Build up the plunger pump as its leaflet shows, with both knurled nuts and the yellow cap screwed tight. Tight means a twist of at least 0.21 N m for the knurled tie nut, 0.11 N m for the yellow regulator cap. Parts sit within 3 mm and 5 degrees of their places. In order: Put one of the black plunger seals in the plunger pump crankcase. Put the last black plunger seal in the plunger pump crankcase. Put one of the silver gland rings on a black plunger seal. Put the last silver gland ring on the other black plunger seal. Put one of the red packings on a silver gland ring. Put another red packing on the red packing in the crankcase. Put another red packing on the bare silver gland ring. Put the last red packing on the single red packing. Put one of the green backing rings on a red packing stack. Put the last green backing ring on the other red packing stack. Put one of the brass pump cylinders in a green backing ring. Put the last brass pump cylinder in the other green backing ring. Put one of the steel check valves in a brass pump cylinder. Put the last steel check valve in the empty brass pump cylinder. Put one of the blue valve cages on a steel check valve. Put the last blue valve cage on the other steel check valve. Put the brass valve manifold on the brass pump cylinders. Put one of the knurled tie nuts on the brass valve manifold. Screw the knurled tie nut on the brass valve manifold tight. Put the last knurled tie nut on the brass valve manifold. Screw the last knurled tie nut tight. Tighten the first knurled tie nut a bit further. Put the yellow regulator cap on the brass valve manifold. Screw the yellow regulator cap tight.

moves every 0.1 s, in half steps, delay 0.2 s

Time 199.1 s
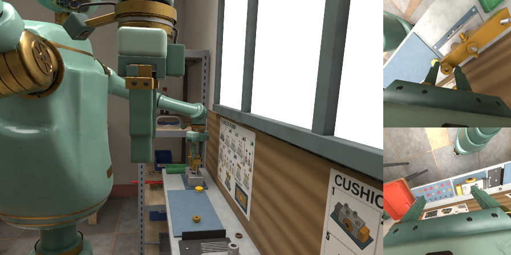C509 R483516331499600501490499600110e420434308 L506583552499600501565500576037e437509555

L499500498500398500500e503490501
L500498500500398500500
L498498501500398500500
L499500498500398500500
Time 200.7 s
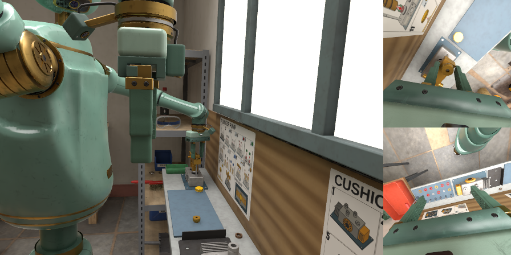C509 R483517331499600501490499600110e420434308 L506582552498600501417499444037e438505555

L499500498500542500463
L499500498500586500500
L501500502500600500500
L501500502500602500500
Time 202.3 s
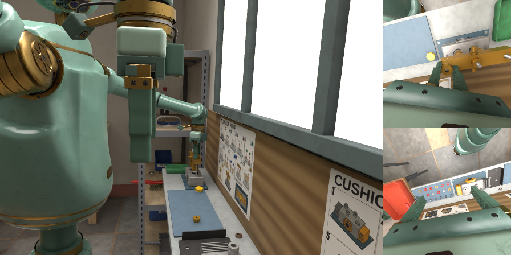C509 R483516331499600501490499600110e420435308 L505583552498600501545500589026e437508555

L504500498499602498500
L504500498499602498500
L504500498500600500500
L504500498500602500500e502498499
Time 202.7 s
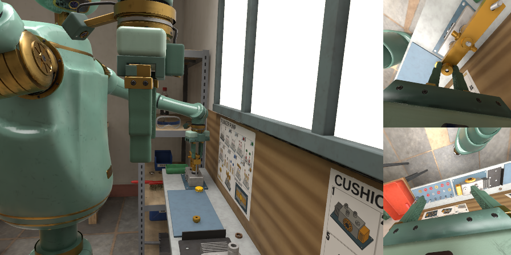C509 R483516331499600501490499600110e420435308 L505583552498600501591501542026e436509555

L504498498499602498500
L504498498499602498500
L504498498500602500500
L502498499500594500500
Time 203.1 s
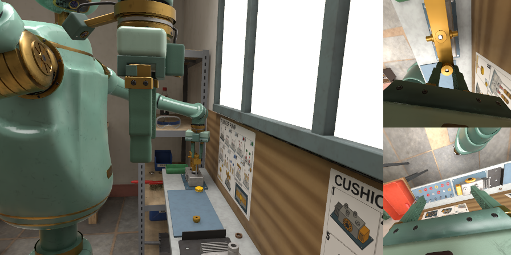C509 R483516331499600501490499600110e420434308 L506583552498600501594502467026e437510555

L502498499500558500500
L502498499500520500500
hold
L502498499500500500500
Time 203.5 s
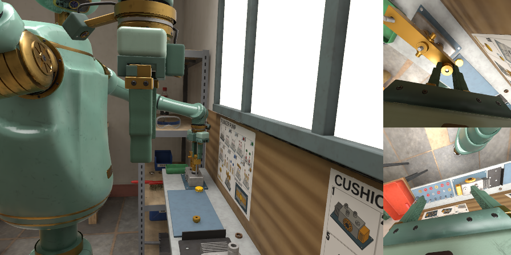C509 R483516331499600501490499600110e420434308 L506583552499600501563502422026e436511554

hold
hold
L502498499500456500510
L502498499500412500500
L499500498500398500500
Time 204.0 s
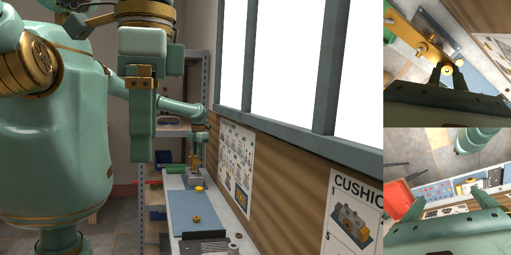C509 R483516331499600501490499600110e420434308 L506583552499600501565502424029e436511554

L497500499500398500500
L498500501500398500500
L500500500500398500500
L500498500500398500500
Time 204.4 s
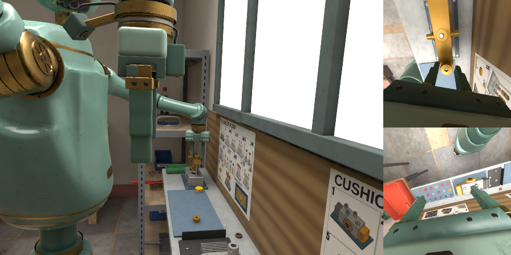C509 R483516331499600501490499600110e420434308 L506583552499600501600501500036e436510555

L500498500500398500500e503492501
L498500501500398500500
L498500501500398500500
L500500500500398500500
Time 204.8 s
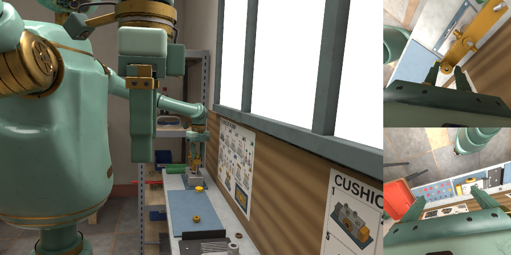C509 R484516331499600501490499600110e420434308 L506583552499600501578500563036e437509555

L500498500500400500500
L499498498500398500500
L499498498500398500500
L500500500500398500500
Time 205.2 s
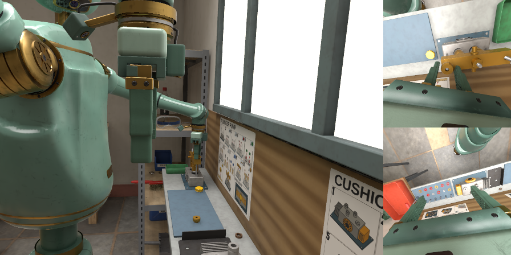C509 R483517331499600501490499600110e420434308 L506583552499600501512499599036e437508555

L498500501500398500500e501490502
L498500501500398500500
L500498500499400498500
L499500498499398498500
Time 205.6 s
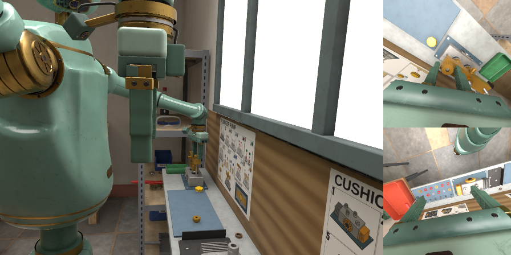C509 R483517331499600501490499600110e420434308 L506583552498600501439498580036e437507555

L500498500500398500500
L500498500500398500500
L500500500500406500500
L500500500500442500500
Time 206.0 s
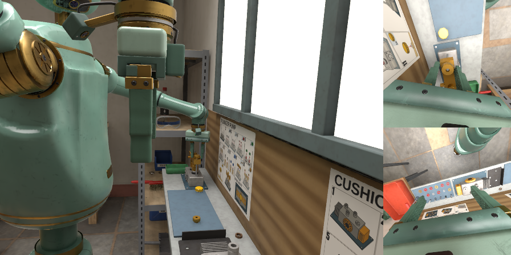C509 R483516331499600501490499600110e420434308 L506583552499600501400499505036e438506555

L499500498500480500500
hold
hold
L500498500500544500464
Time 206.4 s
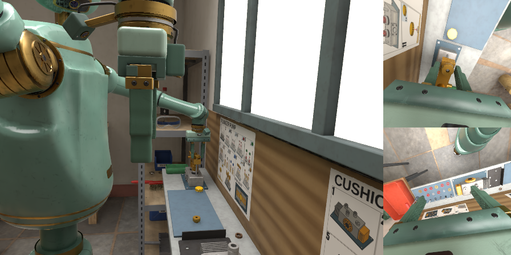C509 R483516331499600501490499600110e420434308 L506583552499600501402499479036e438506555

L500498500500586500500
L503500501499600498500
L503500501500602500500e500498500
L503500501500604500500
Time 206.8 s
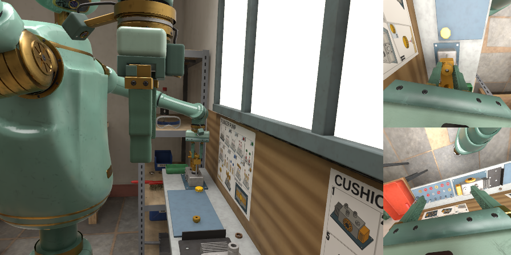C509 R483516331499600501490499599110e420434308 L505583552498600501404498529026e437507555

L503500501500604500500
L503500501500602500500
L503498501500602500500
L503498501500602500500
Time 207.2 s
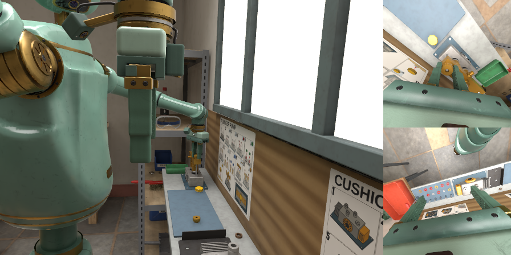C509 R483516331499600501490499599110e420434308 L505583552499600501444498583026e437507555

L504498500500602500500
L504498500500602500500
L504498500500602500500
L504498500500602500500
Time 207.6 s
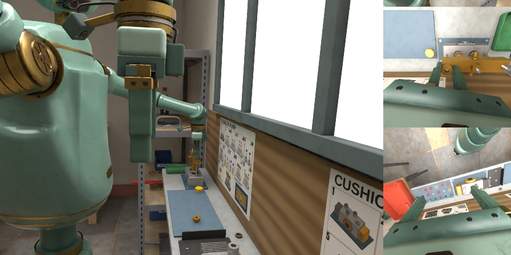C509 R483516331499600501490499600110e420434308 L505583552499600501527499596026e437508555

L504498498500602500500
L504498498500602500500e502500499
L504498498500602500500
L504498498500604500500
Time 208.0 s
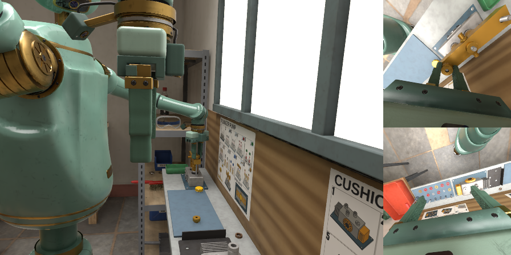C509 R483516331499600501490499600110e420434308 L505583552499600501586500551026e436509555

L504498498500604500500
L504498498500602500500
L504498498500602500500
L502498499500602500500
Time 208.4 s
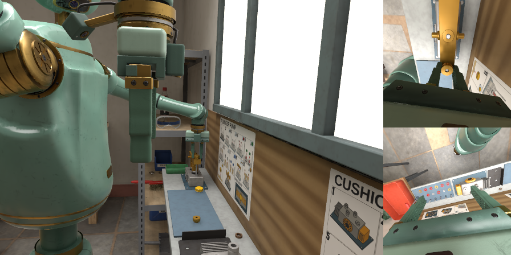C509 R483516331499600501490499600110e420434308 L505583552499600501599501486026e436510555

L502498499500596500500
L502498499501560502500
hold
hold
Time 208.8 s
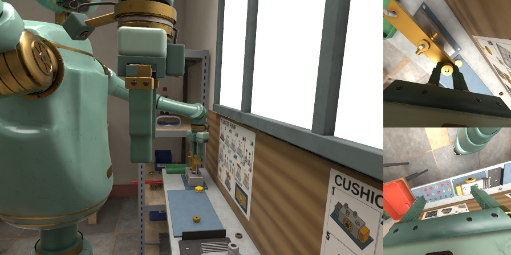C509 R483516331499600501490499600110e420434308 L506583552499600501565501424026e436511554

L502498499500500500500
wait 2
L502498499500454500511
L502498499500410500500e505490502
L500500500500394500500
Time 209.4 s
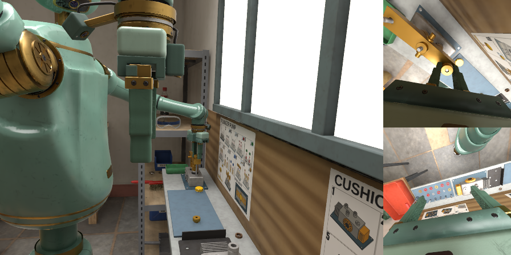C509 R483516331499600501490499600110e420434308 L506583552499600501563501422026e436511554

L500500500500394500500
L498498501500394500500
L498498501500394500500
L500500500501394502500
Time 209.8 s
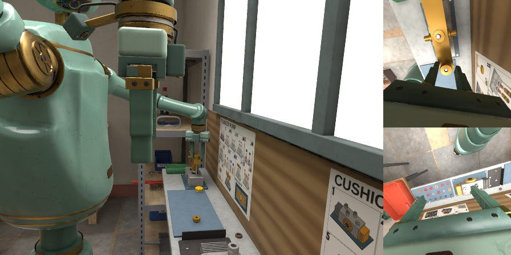C509 R483517331499600501490499600110e420434308 L506583552499600501599501484037e437510555

L499500498500394500500
L499498498500394500500
L498498501500394500500
L500500500500394500500
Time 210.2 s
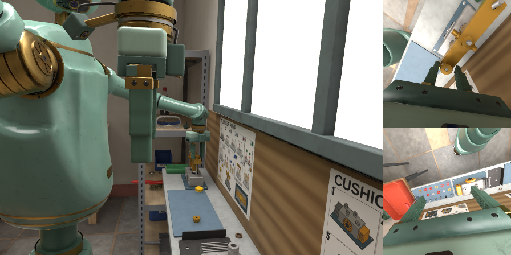C509 R484517331499600501490499600110e420434308 L506583552499600501580500560037e437509555

L500500500500394500500
L500500500500394500500e503490501
L500498500500394500500
L500498500500394500500
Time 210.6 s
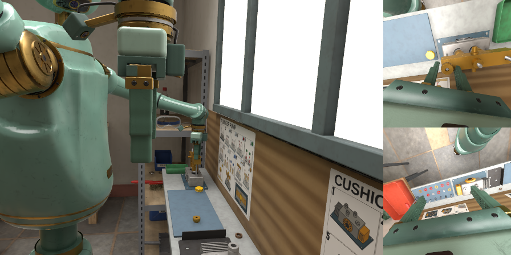C509 R483516331499600501490499600110e420434308 L506583552499600501513499599037e437509555

L499500498499394498500
L499500498499396498500
L498500501500394500500
L498498501500394500500
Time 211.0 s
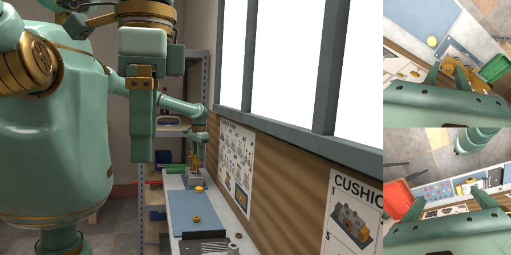C509 R483517331499600501490499600110e420434308 L506583552499600501430499571037e437507555

L499498498500402500500
L500500500500440500500
L500500500500478500500
hold
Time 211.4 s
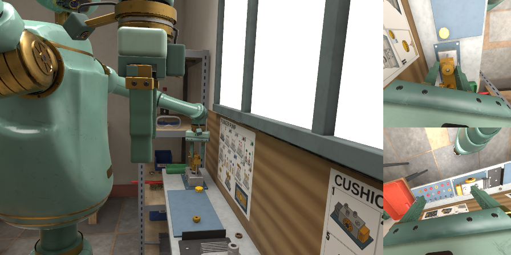C509 R483516331499600501490499600110e420434308 L506583552499600501401498512037e437506555

hold
L500498500500546500463
L500500500500590500500
L500500500500604500500e500498500
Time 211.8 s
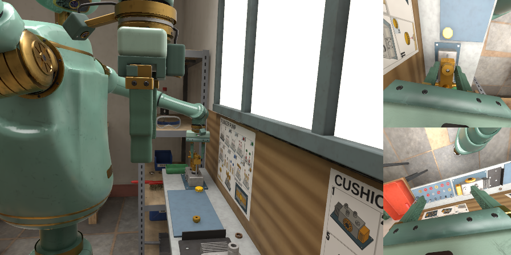C509 R483516331499600501490499600110e420434308 L506583552499600501400498506037e438506555

L502500499500606500500
L502500499500606500500
L502500499500606500500
L502500499498606501500
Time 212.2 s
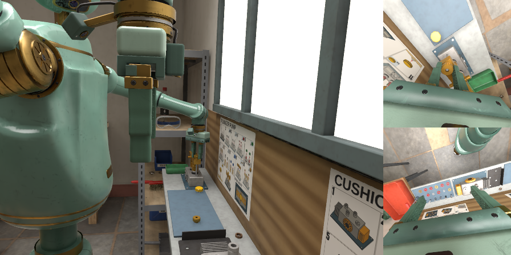C509 R483516331499600501490499599110e420434308 L505583552498600501434498575027e437507555

L502500499498606501500
L502500499500606500500
L502500499499606498500
L502500499499606498500
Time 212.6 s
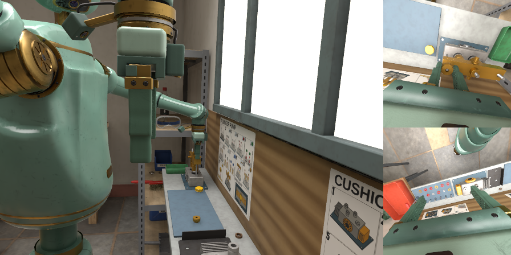C509 R483516331499600501490499600110e420434308 L505583552498600501498499600027e437508555

L502500499500606500500
L502500499500606500500
L502500499500606500500e500500500
L503500501500606500500
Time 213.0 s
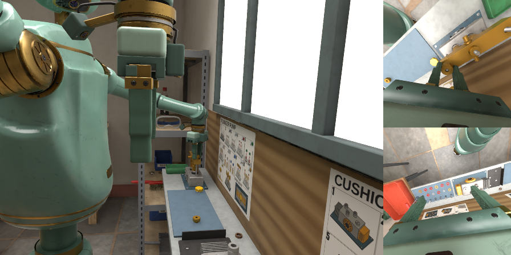C509 R483516331499600501490499600110e420434308 L505583552499600501571500571027e437509555

L503500501498606501500
L503500501498606501500
L503500501500606500500
L503500501500606500500
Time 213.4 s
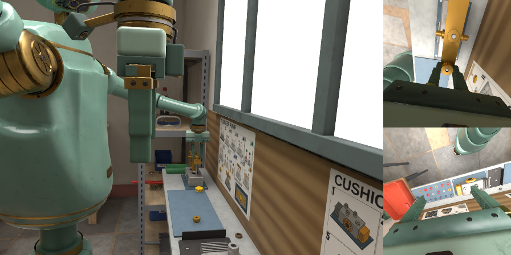C509 R483516331499600501490499599110e420434308 L505583552499600501600501498027e437510555

L503498501500598500500
L503498501500562500500
hold
hold
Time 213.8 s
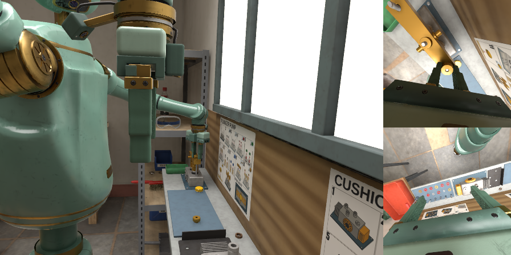C509 R483516331499600501490499600110e420434308 L505583552498600501570502429027e436511554

hold
hold
L503498501500500500512
hold
L502500499
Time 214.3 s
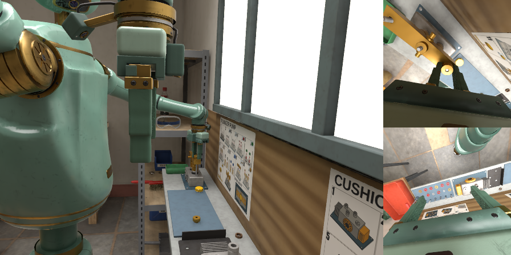C509 R483516331499600501490499600110e420434308 L505583552498600501562502422027e436511554

hold
L499488498
L498468501
L499452489502496499500
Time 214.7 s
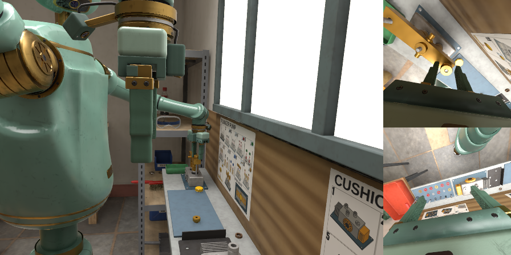C509 R483516331499600501490499600110e420434308 L506583552498600501562502422039e437511554

L497444470500490500500
L497458445500476500500
L497488418500454500500
L497510402498436501500e522502490
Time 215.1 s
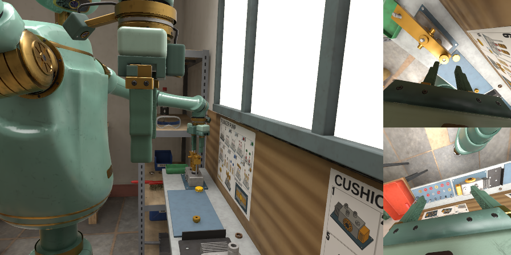C509 R483516331499600501490499600110e420434308 L506573547499600501567501426039e435508556

L499524401498424501500
L499530405500416500500
L497536406498414501500
L497536406498416501500
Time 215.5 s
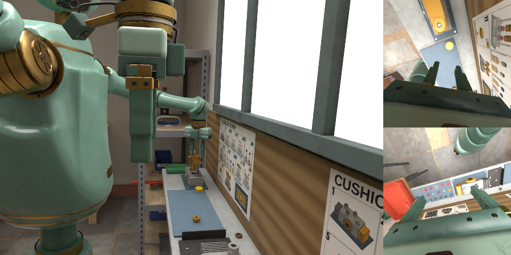C509 R483516331499600500490499600110e420434308 L506575527499600501594501467039e439508554

L498538408500416500500
L498540408500414500500
L497542411500416500500
L497542411500416500500
